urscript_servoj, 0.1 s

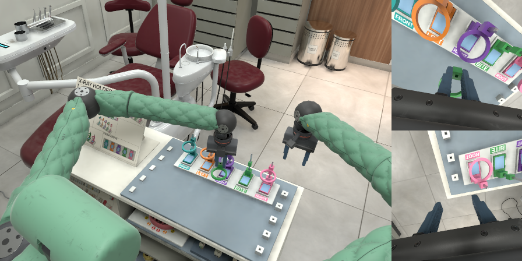R joints 118 40 -120 92 -69 78 44, 850 -245 211, 1 0 -100, -2 100 0, 60. L joints 99 29 -97 102 97 -86 90, 756 9 141, -1 0 -100, 31 -95 0, 18. Torso joints 571. Base. Camera -75 -323 1055, 68 36 -64, 48 -88 1
servoj([2.0670, 0.6996, -2.0964, 1.6132, -1.2095, 1.3649, 0.7638]) # right
rq_move(117) # right
servoj([1.7240, 0.5053, -1.6958, 1.7729, 1.6880, -1.4930, 1.5741]) # left
rq_move(214) # left
set_torso([0.571])
set_base([0.000, 0.000, 0.0000])

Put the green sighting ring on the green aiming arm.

servoj([2.0785, 0.7514, -2.1131, 1.6138, -1.2204, 1.3761, 0.7144]) # right
servoj([1.7402, 0.4267, -1.6680, 1.6523, 1.7098, -1.5290, 1.4302]) # left
rq_move(230) # left
set_torso([0.569])
set_base([0.000, 0.000, 0.0009])
